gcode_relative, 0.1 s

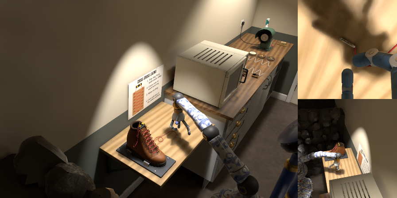R 581 -259 870, -13 1 -99, 96 -23 -13, 65, tips 0 -88 140, 15 8 133, -14 8 133. Base. Camera 128 1117 2038, 38 -75 -54, -88 -48 5

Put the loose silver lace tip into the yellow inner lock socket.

G91 G1 X-0.1 Y0.0 Z-6.7 A0.4 B0.6 C0.0 S71.5
M100 (thumb) 0.0 -1.5 -0.8
